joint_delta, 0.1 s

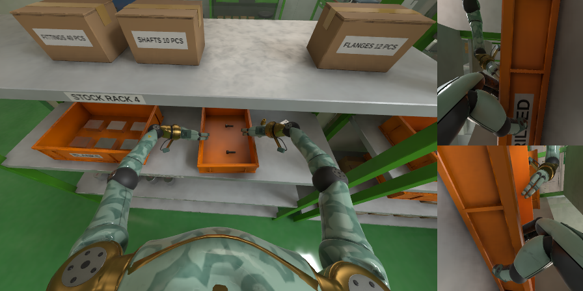R joints 73 26 101 42 -53 -46 -110, 576 -114 440, 56 12 -82, -2 99 13, 32, tips 13 16 104, 18 62 105, 3 61 105. L joints 59 28 127 45 124 61 53, 540 106 447, 57 -40 -71, 25 92 -31, 31, tips 13 -17 104, 17 -62 106, 4 -62 105. Torso joints 795. Camera 131 5 974, 57 4 -82, 6 -100 0

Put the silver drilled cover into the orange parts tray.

R514512492522496499522504t500497500i500503500m501504500 L504514497529498495523505t500504500i500497500m500497500
